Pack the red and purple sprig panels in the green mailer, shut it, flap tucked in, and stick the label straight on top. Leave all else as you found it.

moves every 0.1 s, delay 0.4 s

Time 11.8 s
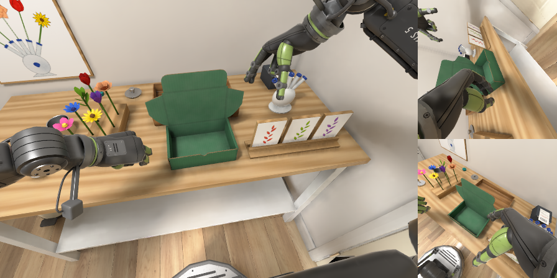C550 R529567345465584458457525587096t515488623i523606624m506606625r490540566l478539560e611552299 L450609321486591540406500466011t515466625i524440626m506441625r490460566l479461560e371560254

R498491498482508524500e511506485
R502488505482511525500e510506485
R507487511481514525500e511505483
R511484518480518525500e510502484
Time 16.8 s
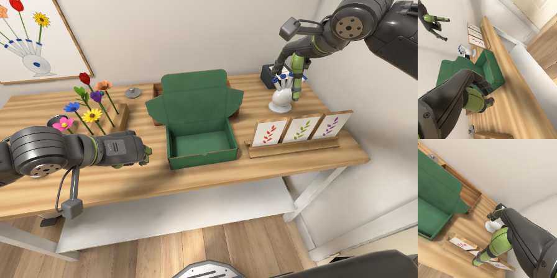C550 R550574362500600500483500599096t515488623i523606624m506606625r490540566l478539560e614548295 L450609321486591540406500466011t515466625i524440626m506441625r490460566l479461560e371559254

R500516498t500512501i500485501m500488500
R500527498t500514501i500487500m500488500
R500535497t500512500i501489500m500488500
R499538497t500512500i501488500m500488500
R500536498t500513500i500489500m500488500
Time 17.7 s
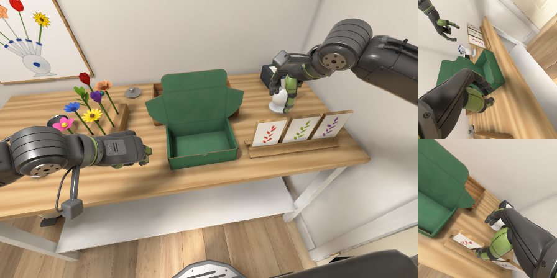C550 R550593361500600500483500599056t515511624i524580625m506583625r490540566l478539560e616554292 L450609321486591540406500466011t515466625i524440626m506441625r490460566l479461560e371559254

Rt501515498i499492499m500493498r500500497l501500497
Rt500504500i500498500m500497500r500500499l500500499
R500500499t500503500i500496500m500496500r500500501l500500501
R500507500t499501501i500496501m500497501
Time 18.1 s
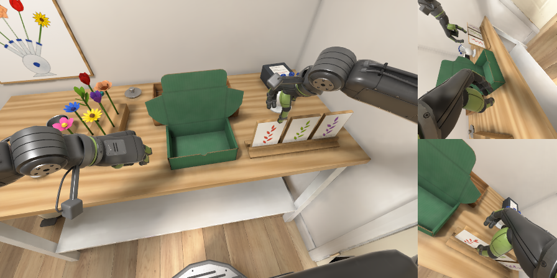C550 R550599361500600500483500599048t515515624i524577625m506578625r490540566l478539560e616556292 L450609321486591540406500466011t515466625i524440626m506441625r490460566l479461560e371559254

R500515500500501500500m500496500
R500522500t500504500i500495500m500495500
R500525499t500505500i500493500m500495500
R500523499t500505500i500493500m500495500
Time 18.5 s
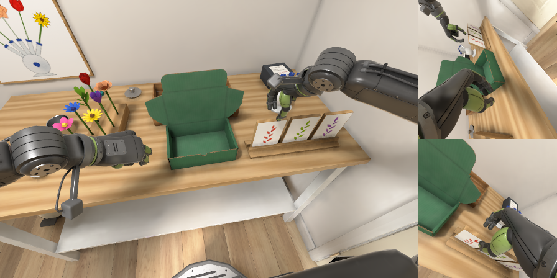C550 R550599361500600500483500599036t515522624i524572625m506573625r490540566l479539559e616556291 L450609321486591540406500466011t515466625i524440626m506441625r490460566l479461560e371559254

R500518499t500505500i500494500m500495500e499502501
R500509499t500504500i500493499m500495500
Rt500504500i500493500m500495500
Rt500505500i500494500m500495500
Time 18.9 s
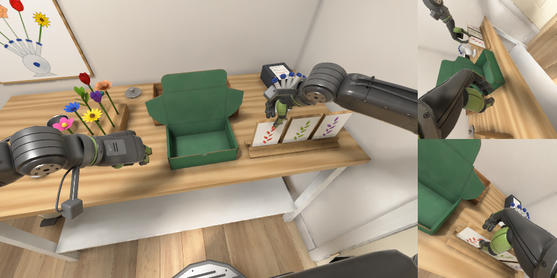C550 R550610362500600500484500599022t515528625i523563626m506567625r490540566l479539560e616559291 L450609321486591540406500466011t515466625i524440626m506441625r490460566l479461560e371559254

Rt500503500m500495500
Rt500500499i500500499m500495500
R500500499t500500499m500495500
Rm500495500
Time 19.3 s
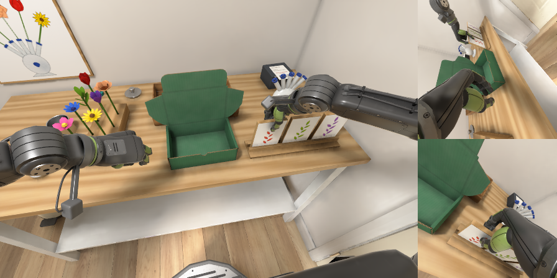C550 R550613362500600500484500599012t515532625i524557626m506560625r490540566l479539560e616559291 L450609321486591540406500466011t515466625i524440626m506441625r490460566l479461560e371559254

Rt500506499i499496499m500499499
Rt501514496i499493498m500497497r500500497l500500498
Rt502520494i498491497m500494496l501500497
Rt502520494i498490497m499492496r500500497
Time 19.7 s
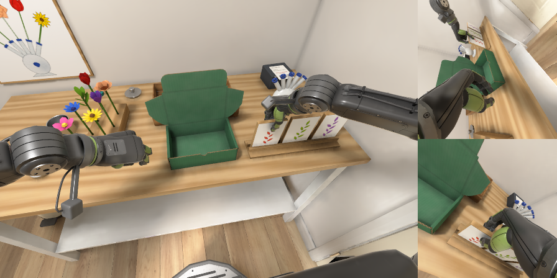C550 R550613362500600500484500599010t515531624i524556625m506555626r490540566l479539560e616559291 L450609321486591540406500466011t515466625i524440626m506441625r490460566l479461560e371559254

Rt502518494i498490496r500500497l501501497
Rr500500497
Rr500500497l500500498
R500497499m500492496r500500497l500500498
